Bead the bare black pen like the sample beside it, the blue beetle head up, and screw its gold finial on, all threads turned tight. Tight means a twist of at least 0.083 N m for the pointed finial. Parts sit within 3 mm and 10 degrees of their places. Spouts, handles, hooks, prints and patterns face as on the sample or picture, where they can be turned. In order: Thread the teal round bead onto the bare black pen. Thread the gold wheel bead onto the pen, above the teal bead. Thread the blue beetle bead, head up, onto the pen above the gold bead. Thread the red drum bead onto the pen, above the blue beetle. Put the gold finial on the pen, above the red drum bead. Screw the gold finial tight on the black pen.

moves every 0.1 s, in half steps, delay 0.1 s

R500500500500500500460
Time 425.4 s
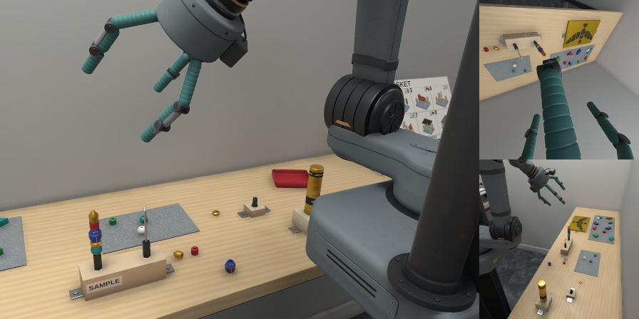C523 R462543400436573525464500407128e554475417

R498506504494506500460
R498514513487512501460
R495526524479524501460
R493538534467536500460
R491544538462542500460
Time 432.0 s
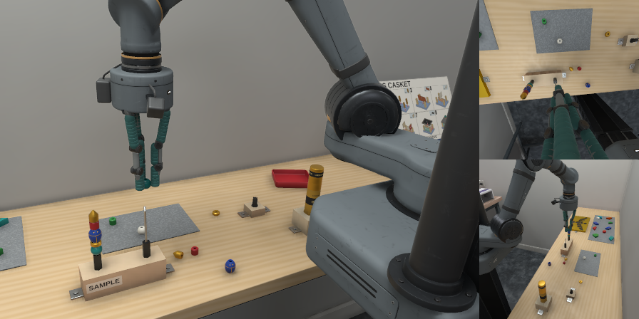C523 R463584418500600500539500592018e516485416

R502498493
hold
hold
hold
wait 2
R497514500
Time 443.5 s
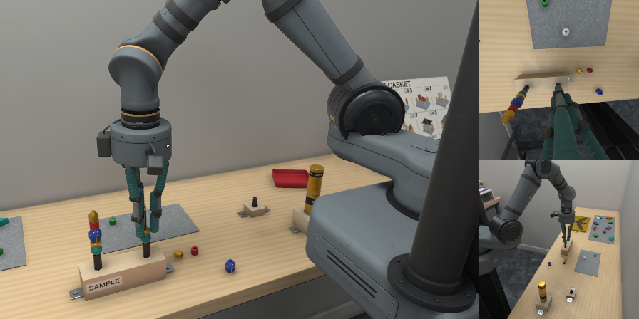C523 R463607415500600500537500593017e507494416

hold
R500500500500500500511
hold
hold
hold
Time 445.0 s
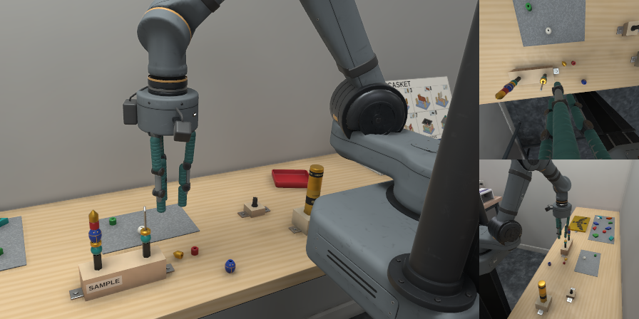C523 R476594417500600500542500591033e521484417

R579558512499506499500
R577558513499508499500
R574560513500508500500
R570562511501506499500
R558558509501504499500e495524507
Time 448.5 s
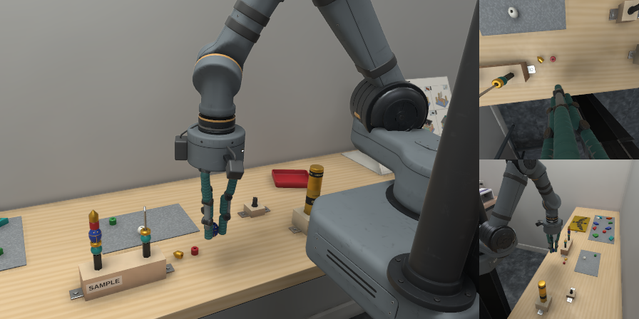C523 R492607419500600499539501592019e528487421

R425426490500488500500
R421432488500486500500
R417442490501486501500
R418454488501488501500
R434470490500492500500
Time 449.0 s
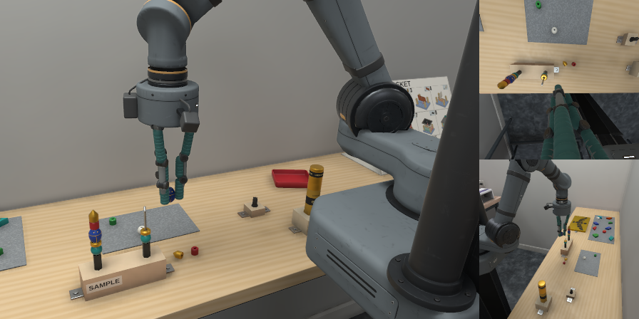C523 R471588416500600499528501596019e524485419

R456486494500494500500
R476494498
R489496500
hold
hold
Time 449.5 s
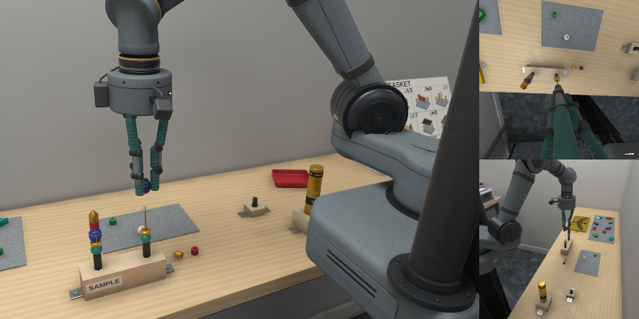C523 R463585415500600500525500597019e517487417

hold
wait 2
R499514501500494500500
R497526500500490500500
R497532500500490500500
R500530500501490501500
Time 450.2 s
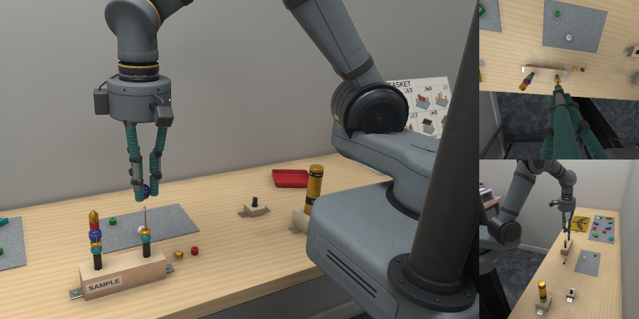C523 R462589415500600500520500598019e515488417

R501520501
R500510500
R500508500
R500512500
R500516500
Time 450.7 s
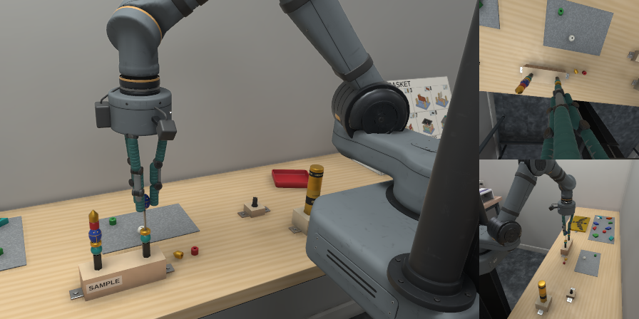C523 R462593415500600500517500599019e514490417

R500522500
R500536500
R500544500
R500538500
R500526500
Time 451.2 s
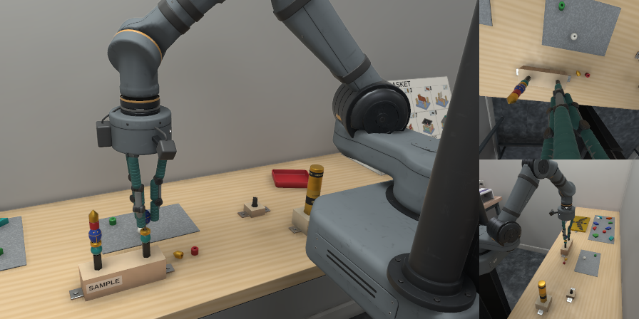C523 R462602415500600500517500599019e511493417

R500514500500500500500
R500504500
hold
hold
R500502500500500500511
hold
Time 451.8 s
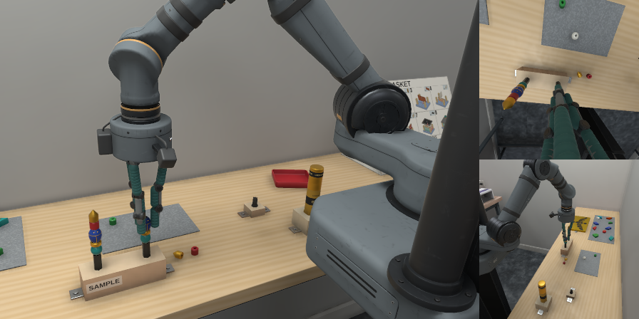C523 R463605415500600500517500599019e509494417

hold
hold
hold
hold
R500490500
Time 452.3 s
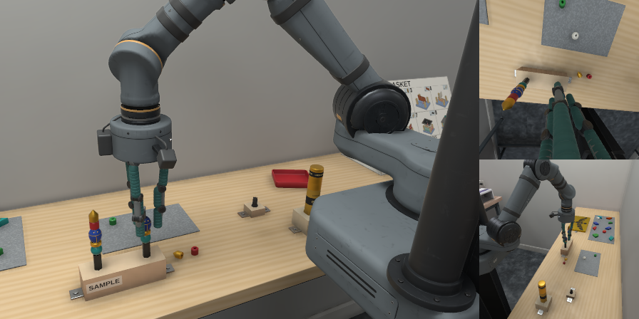C523 R463605415500600500517500599030e509494417

R500474500
R500450500
R501424501
R514430512
R536462530
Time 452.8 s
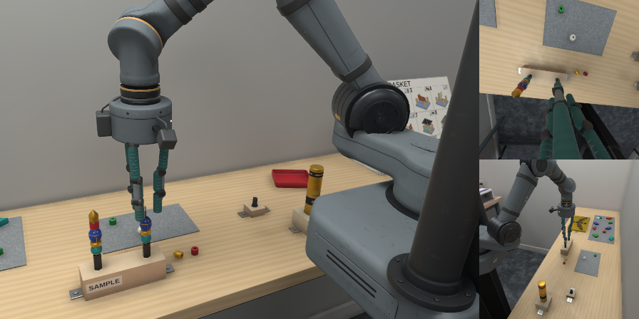C523 R463594415500600500517500599030e514490417

R551508543499498499496
R552548547
R551572546
R548582540
R545582537501498499500
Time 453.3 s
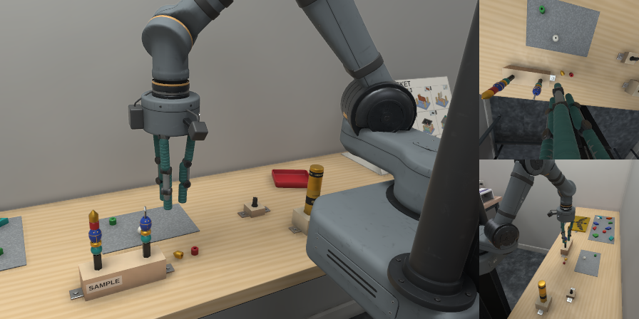C523 R475599425500600499515501599026e521488424

R541580536
R530570530
R518552516
R508530506
R501512501
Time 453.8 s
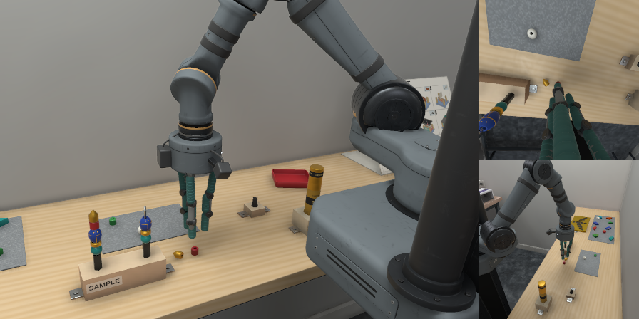C523 R484618433501600500514500599027e517495429

R500504500
hold
hold
hold
R500504500
R500512500
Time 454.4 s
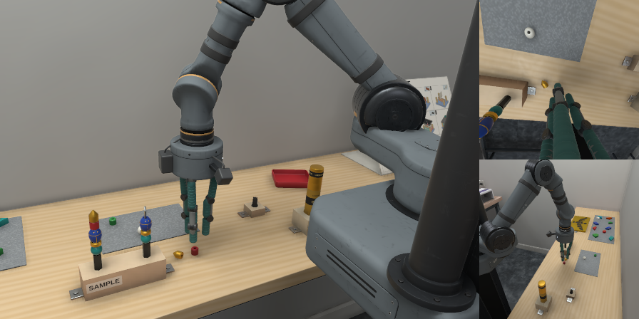C523 R485620433500600500515500599026e516496429

R499522501
R497530500
R499532499e489528502
R499530499e490524501
R501524501
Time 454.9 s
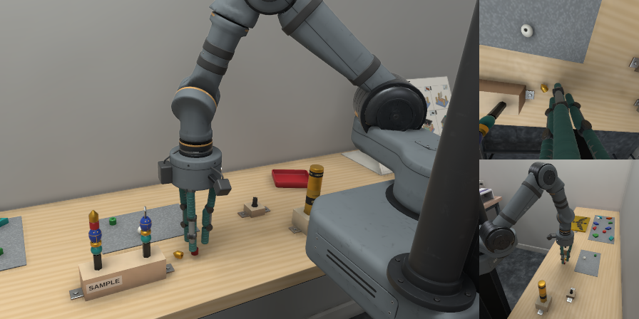C523 R484627433501600500514500599026e513501430

R500518500501500501484
R497510500
R500504500
hold
R500500500
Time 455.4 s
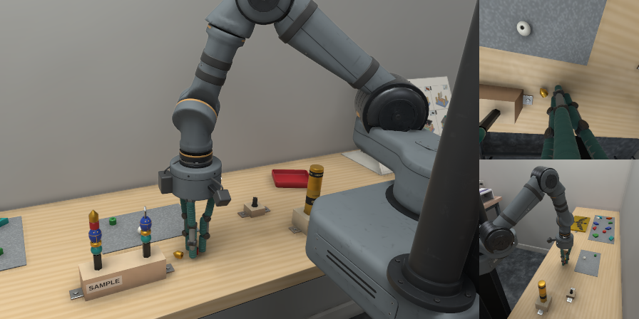C523 R484631433500600500514500599015e511504430

hold
R500500500500500500495
hold
R500500500
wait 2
R500484500
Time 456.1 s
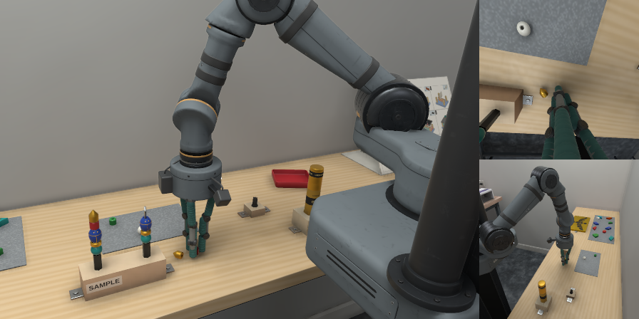C523 R484631433500600500514500599014e511504430

R499466499
R497444494
R491428490499500499500
R482418484
R475414479
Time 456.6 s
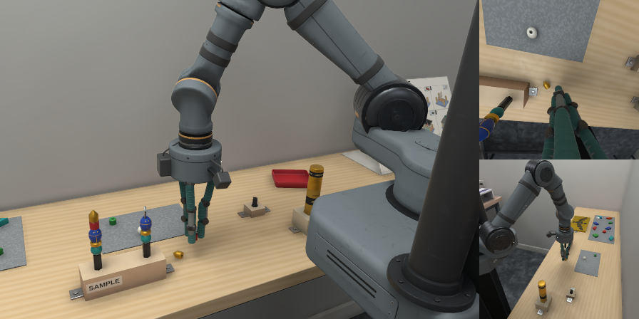C523 R483619432500600500514500599014e516496429

R471414475
R469416472
R462422467
R455428463
R449442457
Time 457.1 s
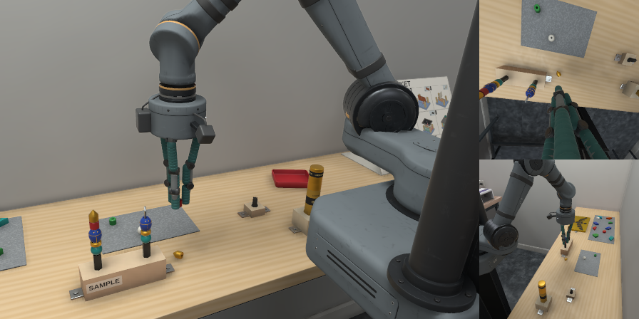C523 R475596425500600500515500599014e522487423

R449456454
R458472463500500500500
R470486476
R486494488
R496498496
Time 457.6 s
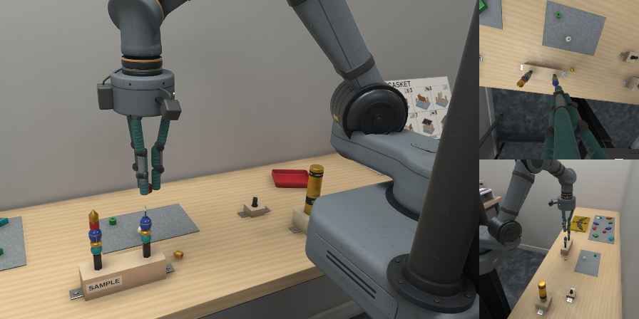C523 R463585416501600500514500599014e517487417

R499500499
hold
hold
hold
hold
R500512500
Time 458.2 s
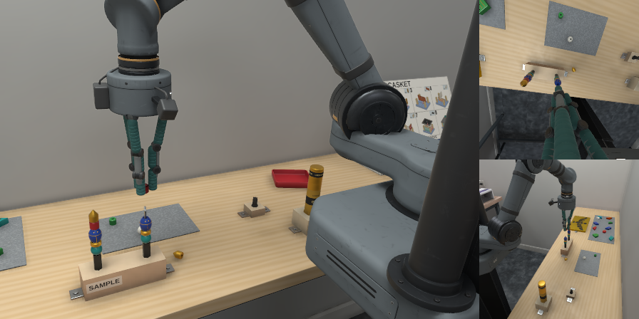C523 R463585415500600500515500599014e516487417

R499526499
R499532499
R500530500
R501520501
R500512500
